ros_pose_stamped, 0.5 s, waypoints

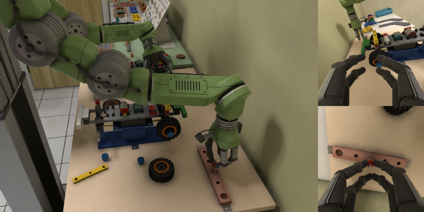R 559 -281 56, 1 0 -100, -21 98 0, 10, tips 19 -14 146, 18 12 146, -18 7 146, -18 -4 146. L 441 80 161, 12 -90 -42, -97 0 -26, 26, tips 18 21 147, 18 -21 146, -18 -21 147, -18 21 146. Base. Camera 281 -809 670, 14 80 -58, 99 -17 0
right_pose: {position: {x: 0.5593, y: -0.2815, z: 0.0563}, orientation: {x: -0.107, y: 0.994, z: 0.000, w: 0.006}}
right_gripper: {position: 0.0101}
right_thumb: {thumb_x: 0.0187, thumb_y: -0.0139, thumb_z: 0.1461}
right_index: {index_x: 0.0184, index_y: 0.0122, index_z: 0.1461}
right_middle: {middle_x: -0.0184, middle_y: 0.0069, middle_z: 0.1456}
right_ring: {ring_x: -0.0184, ring_y: -0.0040, ring_z: 0.1462}
left_pose: {position: {x: 0.4405, y: 0.0796, z: 0.1614}, orientation: {x: 0.546, y: -0.643, z: 0.451, w: 0.292}}
left_gripper: {position: 0.0258}
left_thumb: {thumb_x: 0.0181, thumb_y: 0.0211, thumb_z: 0.1469}
left_index: {index_x: 0.0184, index_y: -0.0207, index_z: 0.1464}
left_middle: {middle_x: -0.0184, middle_y: -0.0209, middle_z: 0.1470}
left_ring: {ring_x: -0.0184, ring_y: 0.0209, ring_z: 0.1463}
base: {forward: 0.0000, left: 0.0000, turn_left: 0.000}

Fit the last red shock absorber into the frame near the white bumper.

right_pose: {position: {x: 0.5585, y: -0.2805, z: 0.0700}, orientation: {x: -0.107, y: 0.994, z: 0.000, w: 0.006}}
right_gripper: {position: 0.0000}
right_thumb: {thumb_x: 0.0187, thumb_y: 0.0023, thumb_z: 0.1384}
right_index: {index_x: 0.0184, index_y: -0.0112, index_z: 0.1344}
right_middle: {middle_x: -0.0184, middle_y: -0.0157, middle_z: 0.1332}
right_ring: {ring_x: -0.0184, ring_y: 0.0202, ring_z: 0.1319}
left_pose: {position: {x: 0.4405, y: 0.0795, z: 0.1615}, orientation: {x: 0.546, y: -0.643, z: 0.451, w: 0.292}}
left_index: {index_x: 0.0184, index_y: -0.0201, index_z: 0.1465}
left_middle: {middle_x: -0.0184, middle_y: -0.0208, middle_z: 0.1470}
left_ring: {ring_x: -0.0184, ring_y: 0.0210, ring_z: 0.1463}
base: {forward: 0.0000, left: 0.0001, turn_left: 0.000}
